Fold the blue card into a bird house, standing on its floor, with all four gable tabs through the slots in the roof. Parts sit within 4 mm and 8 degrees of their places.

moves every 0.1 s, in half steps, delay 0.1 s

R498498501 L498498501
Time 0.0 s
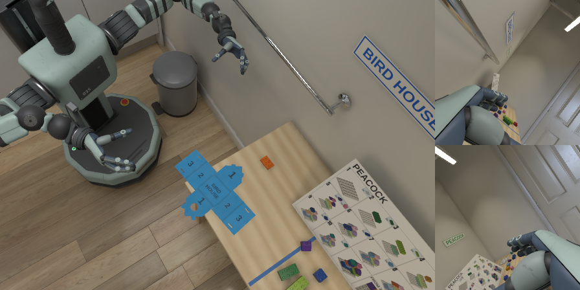C567 R455692331599502517517488402081t513490603i518589604m503590605r489590602e342697323 L522716416461494408408513538080t513510603i518411604m503411605r489410602e472742523

B500498502
B501494507
R496500499 B503487514
B505480521
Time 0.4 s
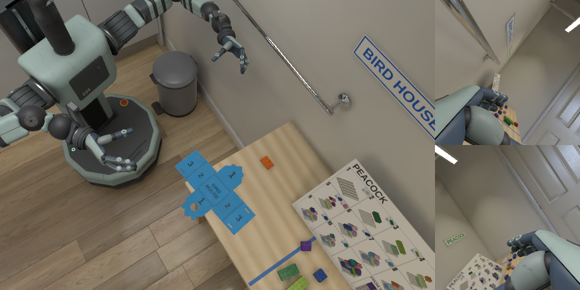C567 R456692331598502518518488402081t513490603i518589604m503590605r489590602e343696322 L522717417463494407408512536080t513510603i518411604m503411605r489410602e471742523

B507474527
B508468534
B510462541
B512456547
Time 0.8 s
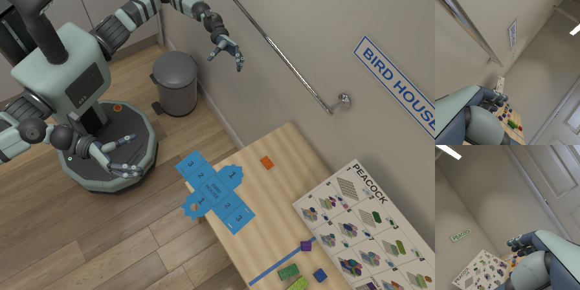C567 R460692327596502526526488404081t513490603i518589604m503590605r489590602e347697310 L518716418471494405405512528080t513510603i518411604m503411605r489410602e460742520

B514451552
B515447557
B516443561
B517439566
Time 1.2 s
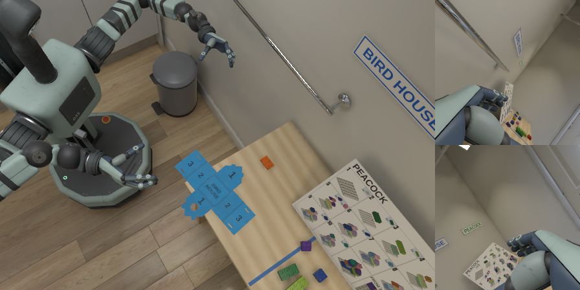C567 R468692321591502541541488410081t513490603i518589604m503590605r489590602e358697288 L511716420486494401402513513080t513510603i518411604m503411605r489410602e439742512

B519436569
L497498497 B520433572
B520431574
B521429578
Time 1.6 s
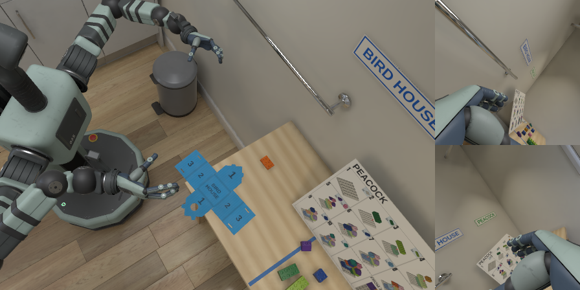C567 R480692315581502559559488420081t513490603i518589604m503590605r489590602e379697261 L501716421506494400401512493080t513510603i518411604m503411605r489410602e413742497

B521429577
B522427579
B522428578
B522428578
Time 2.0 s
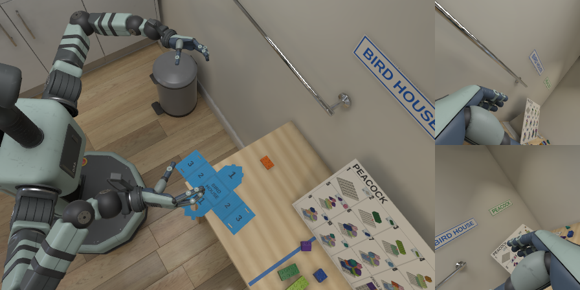C567 R494692311565502576575488435081t513490603i518589604m503590605r489590602e407696236 L490716420529494404405513470080t513510603i518411604m503411605r489410602e387742473

B521430576
B520431574
B519434571
B518437568
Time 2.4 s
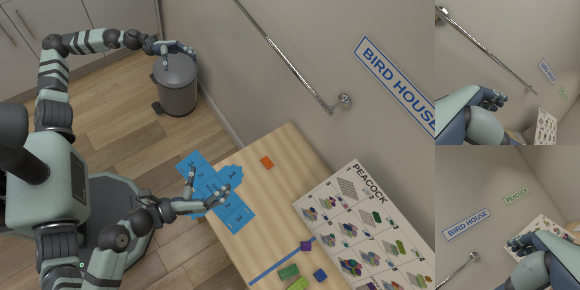C567 R508692311547502588588488453081t513490603i518589604m503590605r489590602e441696219 L481716416549494413414512450080t513510603i518411604m503411605r489410602e368742446

B517441564
B516445559
B514449555
B512455549
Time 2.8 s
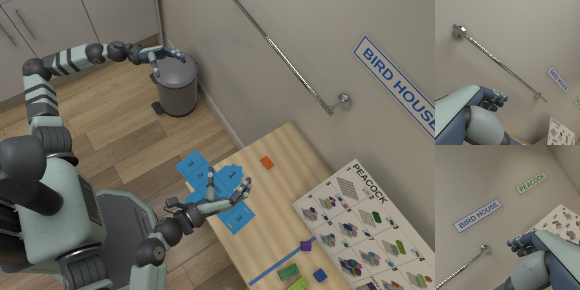C567 R520692313530502595595488470081t513490603i518589604m503590605r489590602e472696210 L474716411564494424425512435080t513510603i518411604m503411605r489410602e357742419

B511460544
B509465537
B508470532
B506476525
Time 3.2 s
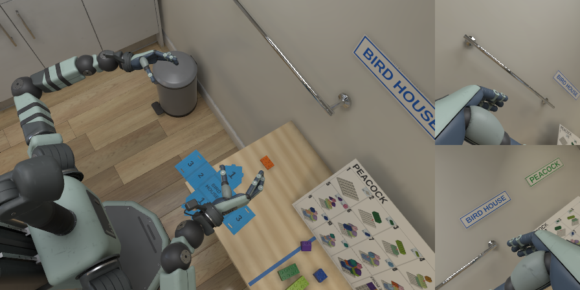C567 R527692316518502598598488482081t513490603i518589604m503590605r489590602e493696207 L469716408573494432433512427080t513510603i518411604m503411605r489410602e353742400

R498498499 B504483518
B502490511
hold
hold
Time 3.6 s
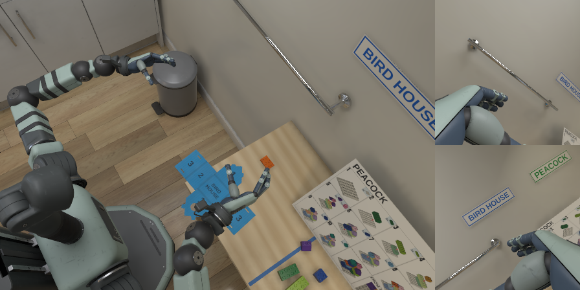C567 R530692317513502599598488487081t513490603i518589604m503590605r489590602e503696207 L468716406577494436437513423080t513510603i518411604m503411605r489410602e351742391

hold
hold
hold
R499498496
